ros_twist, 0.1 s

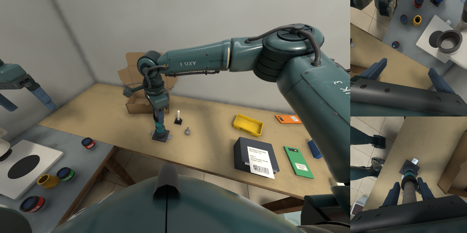R 448 49 137, -1 0 -100, 89 45 0, 46. L 408 431 243, 0 0 -100, 0 100 0, 110. Base. Head -3 46. Camera 110 -4 480, 70 -3 -72, -5 -100 0

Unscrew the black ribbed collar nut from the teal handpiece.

right_twist: {linear: {x: 0.005, y: -0.002, z: -0.010}, angular: {x: 0.05, y: 0.01, z: -1.96}}
right_gripper: {position: 0.046}
left_twist: {linear: {x: 0.000, y: 0.000, z: 0.000}, angular: {x: 0.00, y: 0.00, z: 0.00}}
left_gripper: {position: 0.110}
cmd_vel: {linear: {x: 0.000, y: 0.000}, angular: {z: 0.00}}
head: {pan: 0.00, tilt: 0.00}
